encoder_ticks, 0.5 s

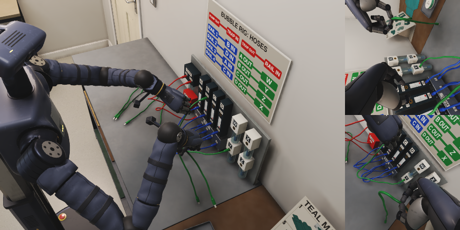R joints 44 42 -23 116 57 -94 14, 526 -222 279, 0 -1 -100, 89 45 0, 0, tips 17 37 107, 19 52 109, 7 45 63, -10 43 56, -22 42 51. L joints 58 17 -54 104 31 -70 -28, 611 -22 286, 72 15 -68, -21 98 0, 11, tips 15 -28 124, 15 -66 125, 6 -43 74, -10 -40 66, -21 -39 59. Torso joints 790. Base. Camera 230 -844 1157, 26 66 -71, 93 -36 0
2547,2531,1787,3364,2698,978,2208,0,17,37,107,19,52,109,7,45,63,-10,43,56,-22,42,51,2706,2243,1430,3229,2399,1249,1732,11,15,-28,124,15,-66,125,6,-43,74,-10,-40,66,-21,-39,59,790,0,0,2048

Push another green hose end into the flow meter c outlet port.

2529,2557,1816,3353,2842,999,2023,0,18,46,102,21,44,103,7,44,63,-10,42,56,-21,41,52,2706,2243,1430,3229,2399,1249,1732,11,15,-28,125,15,-66,125,6,-44,74,-10,-40,66,-22,-40,58,790,0,0,2048
